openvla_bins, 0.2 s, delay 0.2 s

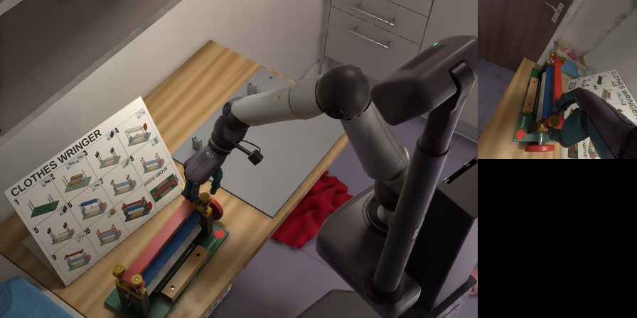R -81 87 1659, 0 63 78, -81 45 -37, 29, tips 15 25 124, 24 69 125, 6 69 125, -10 40 66, -22 39 59. Base. Camera 1534, 0 -63 -78

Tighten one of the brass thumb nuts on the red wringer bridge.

118 123 131 128 109 104 78 128 128 128 128 128 128 128 128 128 128 128 128 128 128 128 128 128 128
